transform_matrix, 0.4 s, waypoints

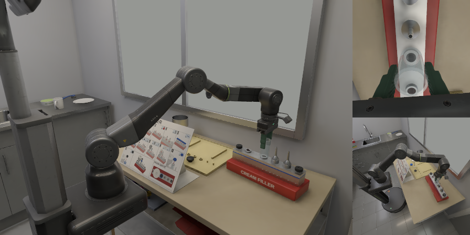R 702 -333 180, 0 1 -100, -100 -1 0, 42. Base. Camera -298 -807 665, 65 70 -32, 73 -69 -2
matrix: 0.014 -1.000 -0.001 0.702 -1.000 -0.014 0.015 -0.333 -0.015 0.001 -1.000 0.180; gripper: 0.042
base: 0.000 0.000 0.000

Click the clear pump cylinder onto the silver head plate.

matrix: 0.013 -1.000 -0.002 0.702 -1.000 -0.013 0.002 -0.331 -0.003 0.002 -1.000 0.180; gripper: 0.032
